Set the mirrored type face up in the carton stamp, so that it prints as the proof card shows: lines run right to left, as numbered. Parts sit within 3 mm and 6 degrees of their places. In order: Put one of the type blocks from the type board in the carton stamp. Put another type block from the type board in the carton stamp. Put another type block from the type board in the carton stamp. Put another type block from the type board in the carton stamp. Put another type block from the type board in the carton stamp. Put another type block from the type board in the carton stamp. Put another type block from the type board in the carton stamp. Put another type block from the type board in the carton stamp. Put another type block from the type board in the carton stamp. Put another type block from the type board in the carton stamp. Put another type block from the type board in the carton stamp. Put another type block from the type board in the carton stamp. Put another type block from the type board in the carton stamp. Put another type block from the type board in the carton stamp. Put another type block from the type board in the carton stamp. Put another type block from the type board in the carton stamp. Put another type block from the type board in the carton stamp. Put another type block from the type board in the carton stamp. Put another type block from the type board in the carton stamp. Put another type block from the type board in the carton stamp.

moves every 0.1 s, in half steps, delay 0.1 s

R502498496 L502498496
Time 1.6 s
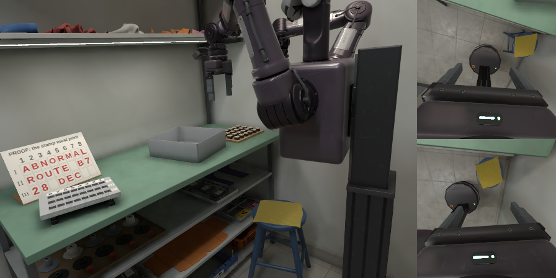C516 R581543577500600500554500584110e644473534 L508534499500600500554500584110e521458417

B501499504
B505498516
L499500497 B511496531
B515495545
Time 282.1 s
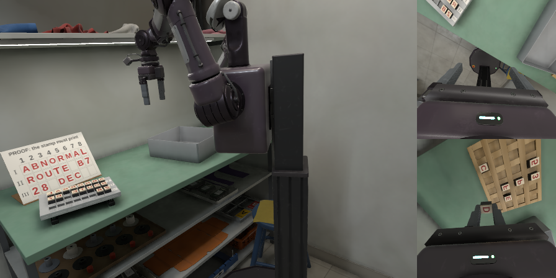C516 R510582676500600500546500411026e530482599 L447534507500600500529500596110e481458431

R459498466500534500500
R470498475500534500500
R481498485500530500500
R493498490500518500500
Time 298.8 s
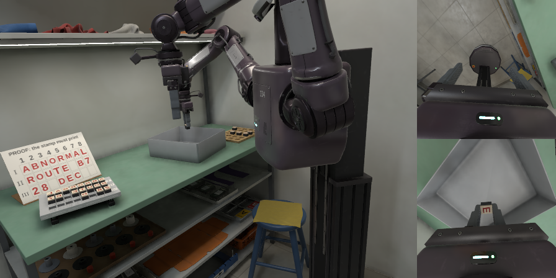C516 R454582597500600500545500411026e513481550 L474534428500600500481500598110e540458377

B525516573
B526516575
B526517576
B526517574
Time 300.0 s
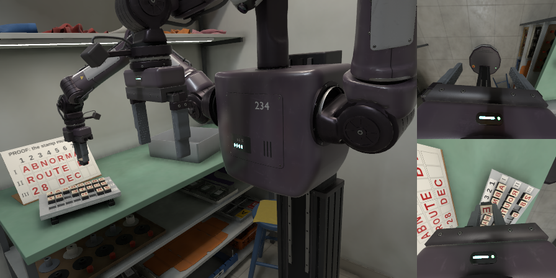C516 R373582489500600500585500448026e448481481 L480534356500600500432500574110e563458347

hold
hold
hold
hold
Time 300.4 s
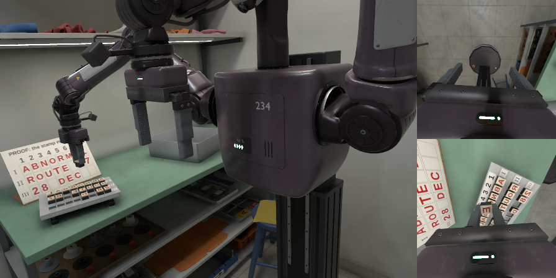C516 R373582489500600500586500448026e448481480 L480534356500600500432500573110e563458348

hold
hold
hold
hold
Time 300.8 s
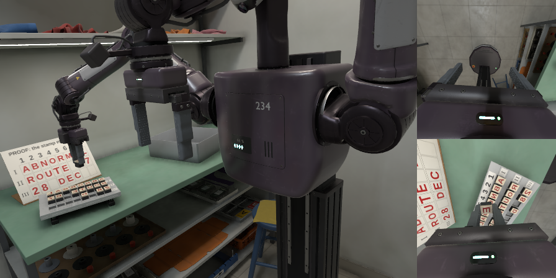C516 R373582488500600500586500449026e448481480 L480534355500600500432500573110e563458347

R506498487500506500500
R510498469500512500500
R515498452500520500500
R518498438500528500500
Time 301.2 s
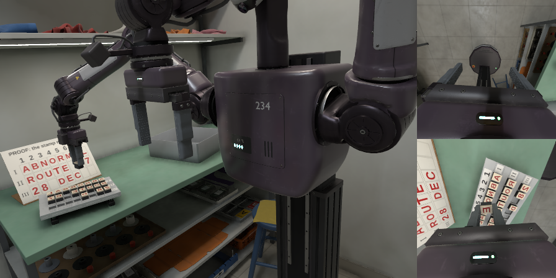C516 R374582482500600500581500441026e449480480 L480534356500600500432500573110e563458347

R521502430500532500500
R523510427500532500500
R521522430500530500500
R518532438500528500500
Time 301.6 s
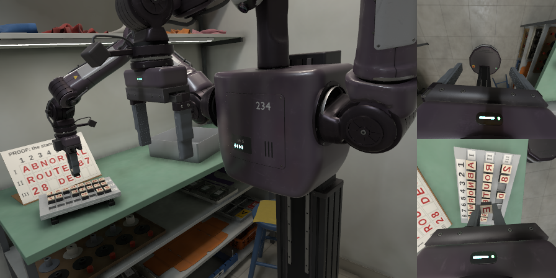C516 R378585466500600500564500423026e448481481 L480534356500600500432500573110e563458347

R514542451497522501500
R511546467497514501500
R507536484500508500500
R504522495
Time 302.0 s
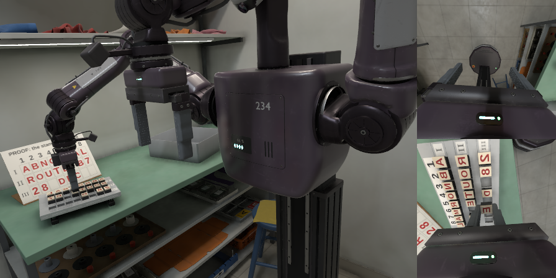C516 R380595458500600500554500416026e444486481 L480534356500600500432500573110e563458348

R503510499
hold
hold
R504510500
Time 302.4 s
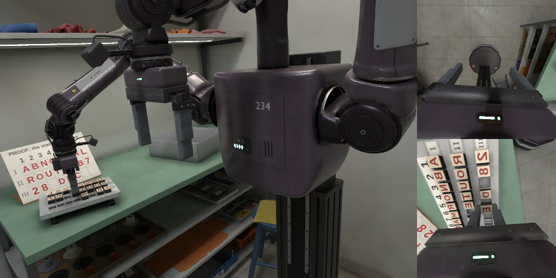C516 R380596458500600500554500416026e443487481 L480534356500600500432500573110e563458347

R504524500
R504528500
R502522501
R504516502
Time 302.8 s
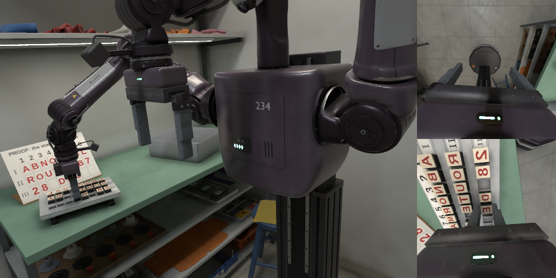C516 R380602458500600500554500416026e441490482 L480534356500600500432500573110e563458348

R504512500500500500512
hold
hold
hold
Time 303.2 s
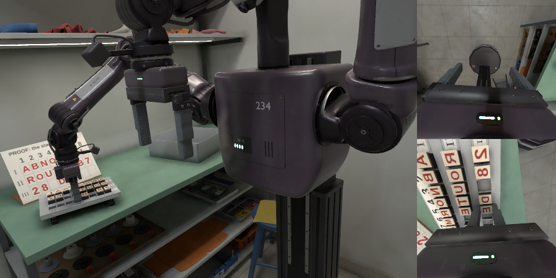C516 R380604458500600500554500416036e441491481 L480534356500600500432500573110e563458347

hold
hold
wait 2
R502484501
R501470503
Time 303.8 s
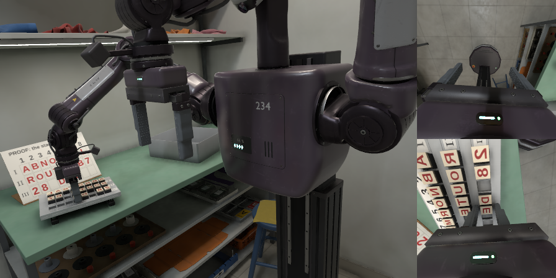C516 R380604458501600500554500416038e441490481 L480534356500600500432500573110e563458347

R503452508
R503438517
R498438532
R497448549
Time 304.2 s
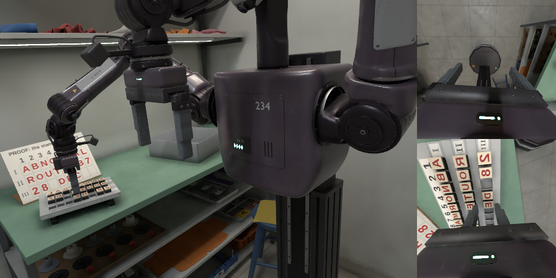C516 R380593461500600500554500416038e446484482 L480534356500600500432500573110e563458347

R493462563
R493474569500498500500
R493480574500486500500
R494486574500472500500
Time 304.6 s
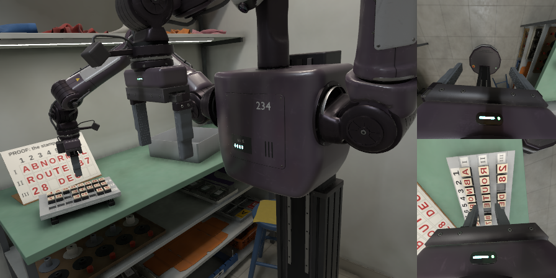C516 R378585475500600500556499417038e450482484 L480534356500600500432500573110e563458347

R493490572502466501500
R493494574502466501500
R494498576500466500500
R494500576500466500500
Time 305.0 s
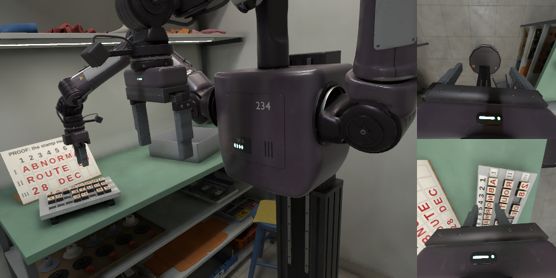C516 R376584492500600500575500434038e449482484 L480534355500600500432500573110e563458347

R494498574499466502500
R493498574499466502500
R493498574502468501500
R494498574502468501500
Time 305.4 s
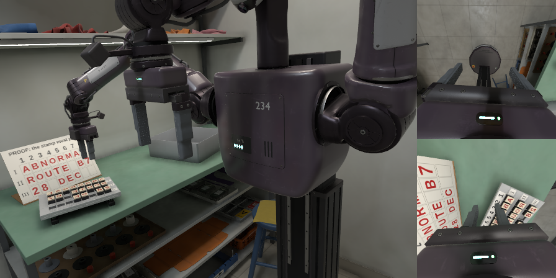C516 R373584509500600499590500456038e447485484 L480534356500600500432500573110e563458347

R494498574500466500500
R493498574500466500500
R493498574502466501500
R493498574501466503500
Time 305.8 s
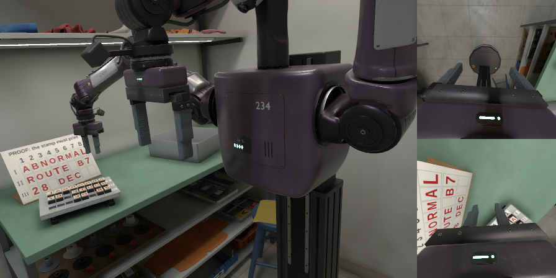C516 R371584526500600500598499481038e443492487 L480534356500600500432500573110e563458347

R495498568499468502500
R497498560500468500500
R498498543500466500500
R499498526502468501500
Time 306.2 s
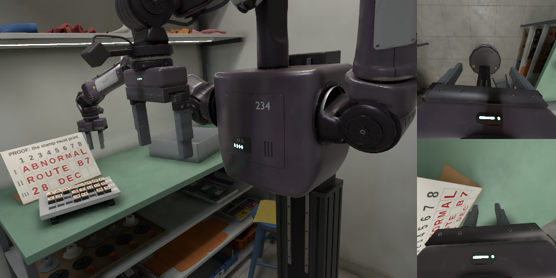C516 R369584540500600500600500507038e440502491 L480534356500600500432500573110e563458347

R502496510502482501500
R504496502
hold
hold
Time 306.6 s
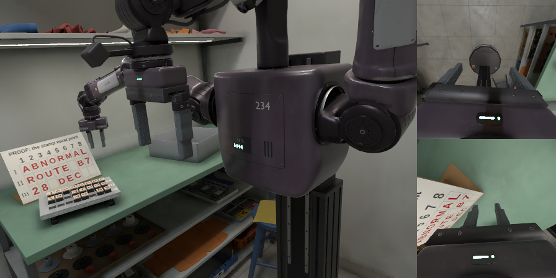C516 R369584542500600500598500518038e440503491 L480534355500600500432500573110e563458347

hold
B500498495
B499494486
B498490475
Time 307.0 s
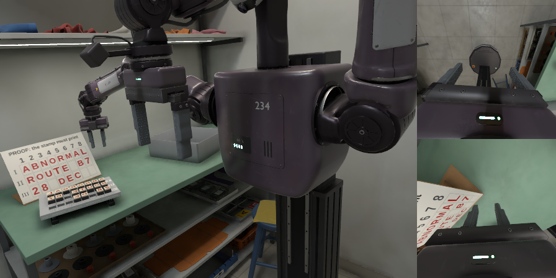C516 R371583546500600501599500516038e440503494 L478534357500600500433500575110e561458348

B497486465
B496482456
B496478449
B495475442
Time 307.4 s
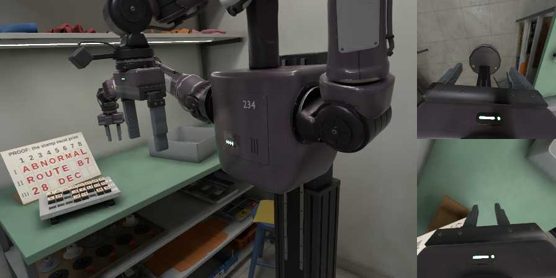C516 R385584576500600500600500503038e447504515 L466534374500600500444500583110e547458354

B494473435
B493472429
B493470426
B493469424
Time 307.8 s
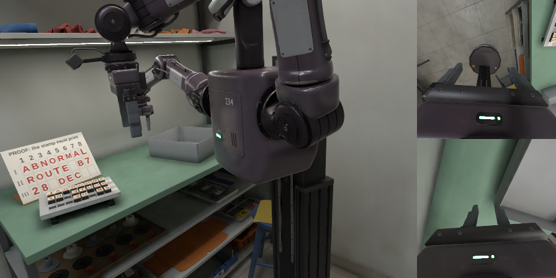C516 R416584619500600500598500482038e463503545 L452534404500600500463500593110e527458367

B493468423
B493469423
B493469424
B493470426
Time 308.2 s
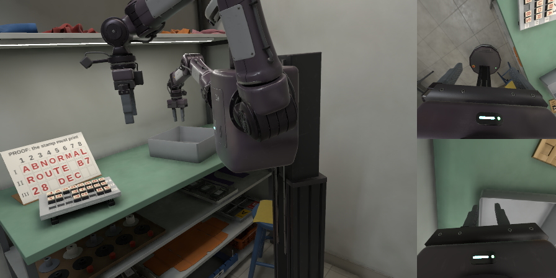C516 R460584657500600500591500459038e489503575 L444534440500600500486500599110e508458386

B493472430
B494474436
B495477443
B496480450
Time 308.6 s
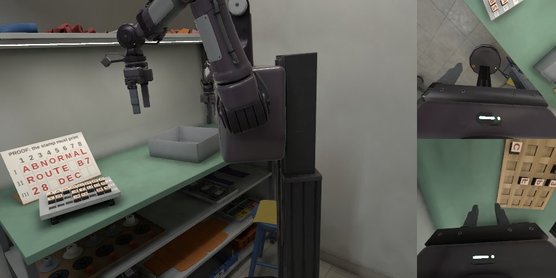C516 R504584681500600500581500441038e516503594 L445534472500600500506500600110e496458405

B497483459
B498487468
B498491477
B499495487
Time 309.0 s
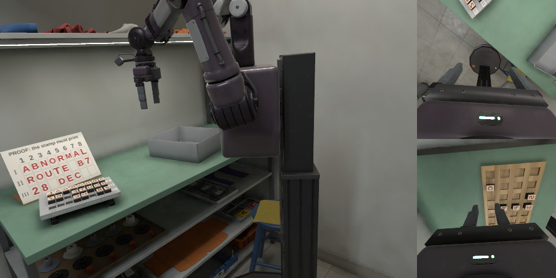C516 R529584689500600500574500433038e531503602 L448534488500600500517500599110e492458416

hold
hold
hold
hold
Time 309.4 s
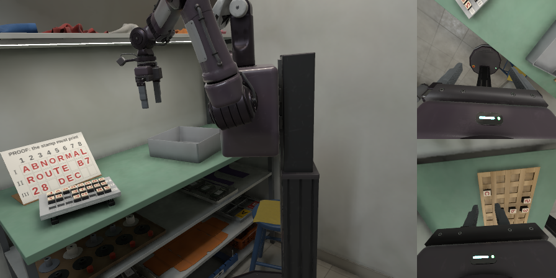C516 R530583689500600500574500432038e532503602 L448534488500600500518500598110e491458417

hold
hold
hold
hold
